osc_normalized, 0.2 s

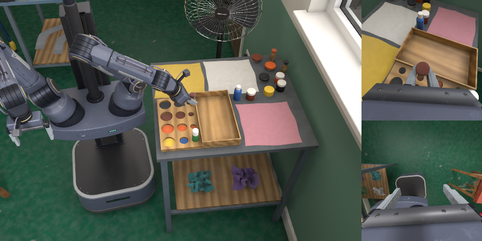R 396 -205 216, 0 0 -100, 0 -100 0, 110. L 239 437 107, -10 64 -76, 99 16 0, 23. Base. Camera 1289 149 1238, -64 14 -76, 23 97 -1

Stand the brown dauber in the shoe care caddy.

[0.001, -0.002, -0.001, 0.000, 0.000, 0.000, -1.00, -0.003, -0.028, -0.175, 0.002, 0.000, 0.006, 0.65, 0.000, 0.000, 0.000]
